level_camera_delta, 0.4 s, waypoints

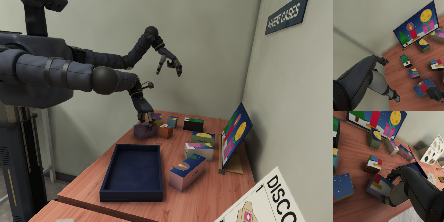R -76 359 884, 0 100 0, 66 0 -75, 46, tips 15 15 124, 24 75 125, 6 75 125, -9 40 60, -21 40 54. L 19 132 1077, 0 100 0, -99 0 11, 96, tips 15 12 123, 23 -106 124, 6 -106 125, -10 -40 66, -21 -39 60. Base. Camera 418, 2 31 95, 100 -7 0

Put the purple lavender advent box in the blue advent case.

R491462446501478501486t501512499i499494500m500494499r500501497l500501498 L500500500t500500500i500500500m500500500r500500500l500500500
